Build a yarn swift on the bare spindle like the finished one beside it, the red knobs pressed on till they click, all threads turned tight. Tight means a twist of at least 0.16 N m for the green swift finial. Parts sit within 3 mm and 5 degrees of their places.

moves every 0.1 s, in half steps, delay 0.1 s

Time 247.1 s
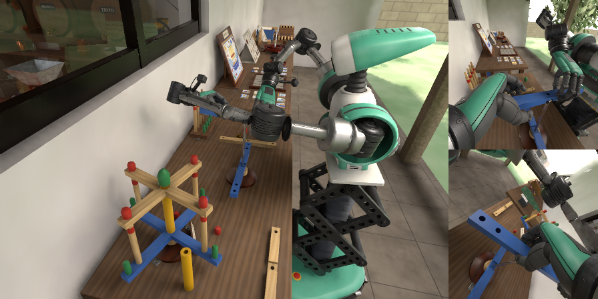C533 R545621485475596486494484401024t516528624i521567625m504567625r488567622l472564609e600565586 L506612487567575499482515403049t515485624i521421625m504421625r487420622l472419609e538591425

L504486500498494520500e501492460
L510490501499494522500e504496450
L514494500499494524500e505496447
L519494500496494528500e508492445
Rt501525491i499486496m500494498r500495498 L522494501496494531500
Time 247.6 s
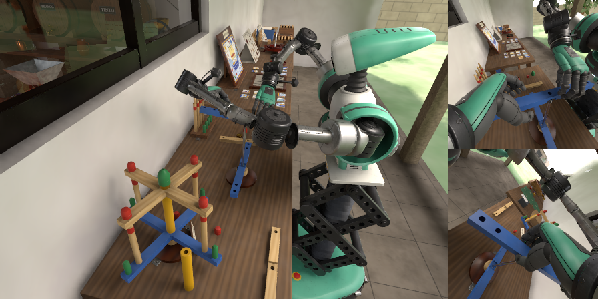C533 R545621485475596486494484401024t516528624i521567625m504567625r488567622l472564609e600565586 L508610487551586500484509402051t514486624i521420625m504420625r487420621l472418609e539589412

L524496501496494531500
L524494501496494531500t501499500i500501500m500501500l500501500
L523496502496494531500
L523496502496496531500i499500500m501500500r500501500
L523498502496496531500i500501500m500501500
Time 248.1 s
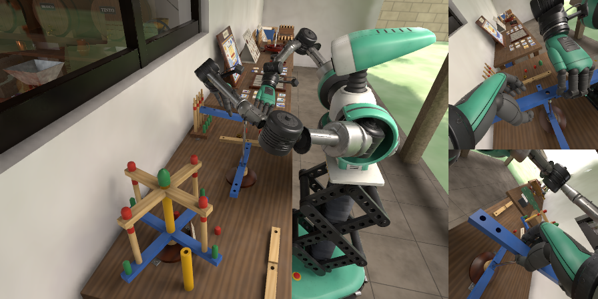C533 R545621485475596486494484401024t516528624i521567625m504567625r488567621l472564609e600565586 L514610488522597497487500401050t515486624i521421625m504420625r487420621l472418609e543585401

L524498501494496532500t500499500e519474469
L524498501494496532500
L524496501493498530500
L523498502495498529500
L523500502495498529500l500501500
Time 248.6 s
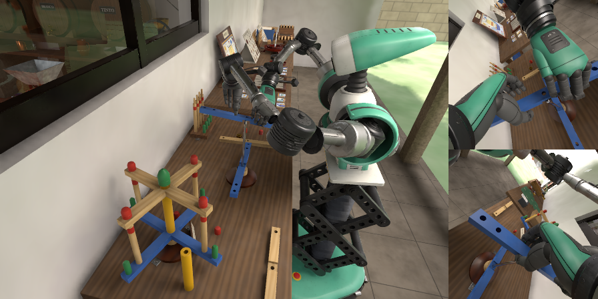C533 R545621485475596486494484401024t516528624i521567625m504567625r488567621l472564609e600565586 L518610488498600493491492401049t515485624i521421625m504421625r487421622l472418609e547580394

Rt500525491r500497499 L520500502495498526500
L515498502495500522500
L508498502
L503500501
L502500499500500500500
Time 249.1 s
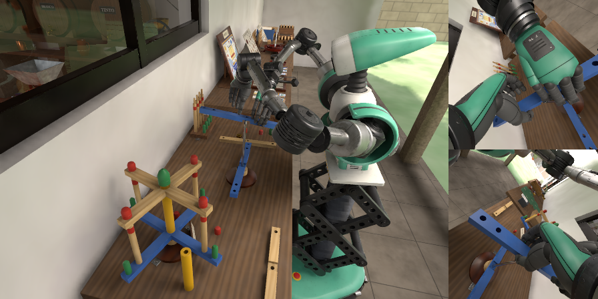C533 R545621485475596486494484401024t516528624i521567625m504567625r487567621l472564609e600565586 L521610488482598489493488401049t515485624i521422625m504421625r487421622l472419609e549577392

hold
hold
hold
hold
Rt499525492 L495514503497504499500
L490528504495506496500t500497500i500503500m500503500r500503500l500503500e494504509
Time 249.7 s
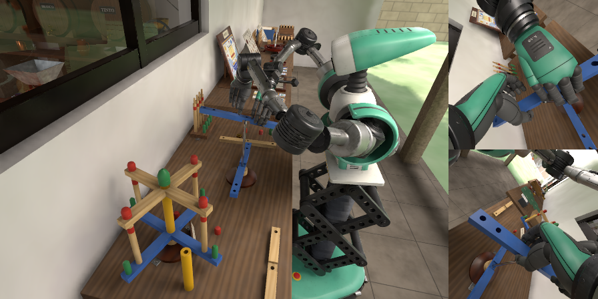C533 R545621485475596486494484401024t516528624i521567625m504567625r487567621l472564609e600565586 L521610488482598489493488401049t515485624i521422625m504421625r487421622l472419609e549577392

L489536502t500495500i500505500m500505500r500505500l500505500
L492532498499502498500
Rt499524492m500495499 L498520497t500492499i500504499m500502499r500503500
Rt499523492i500487496 Lt500499500i500501500m500501500
Lt500494499i500504500m500502500
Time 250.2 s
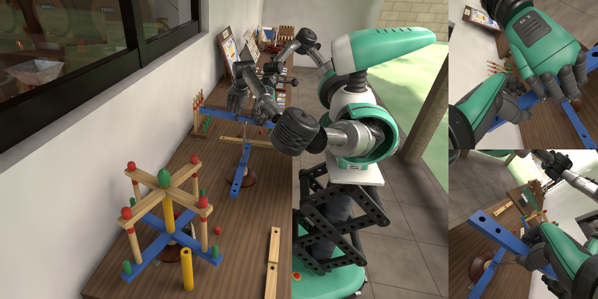C533 R545621485475596486494484401024t515528624i521567625m504567625r487567621l472564609e600565586 L519617488484598488490486402037t515478624i521427625m504426625r487426622l472424609e548579393

Rt499522492 L500500500t501486497i500508499m500505499r500506500l500506500
Lt500498500i500503500m500504500r500505500
Lt499505501i500503500m500504500r500505500
Rt499524491i499486496 Li500498500m500503501r500505500l501505500
Rt500526491i499485496m500494498 Lm500504501r500505500
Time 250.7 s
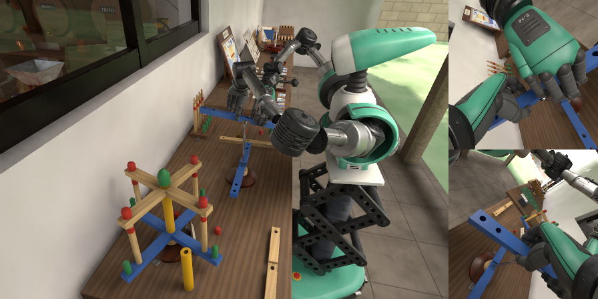C533 R545621485475596486494484401025t515527624i521567625m504567625r487567621l472564609e600565586 L519617488484598488490486402031t515477624i521432625m504431625r487431622l472430609e548579393

Rt500527490r501496499 Li500498500m500504500
Ri500485495 Lt501491499i500504500m500501500
Rm501494498 Lt502478495i499511498m500503498l500501500
Rt500525491i500486496 Lt503467489i499517496m500507497r500501500l500501500
Lt503469488i499515495m500508496r501506498
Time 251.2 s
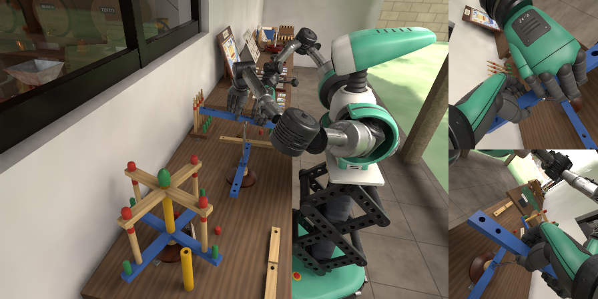C533 R545621485475596486494484401024t514528624i521567625m504567625r488567621l472564609e600565586 L519617488484598488490486402026t515474624i521434625m504434625r487434622l473434609e548579393

Lt503469488i500516495m501510496r501507498l500503500
Lm501511496
hold
Lm500510497
hold
Rt500524492
hold
Rt500519494i500490497m500496499r500497499
Rt500506498i500497499m500499499r500499500
Rt500499500i500501500m500501500r500501500l500501500
Ri500501500m500501500r500502500l500502500
